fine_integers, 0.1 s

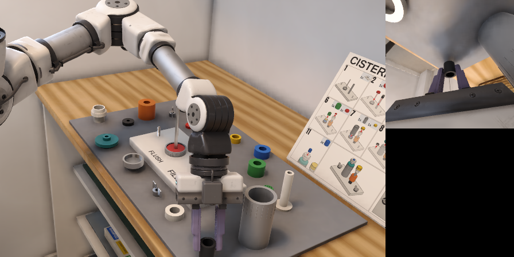R 538 -301 49, -19 -37 -91, 90 -44 0, 27. Base. Camera 161 -782 595, 50 73 -47, 84 -53 7
53830,-30061,4858,24321,15184,-5352,2686,0,0,0

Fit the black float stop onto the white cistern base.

55073,-27810,7858,24854,14482,-5467,2187,-9,4,0
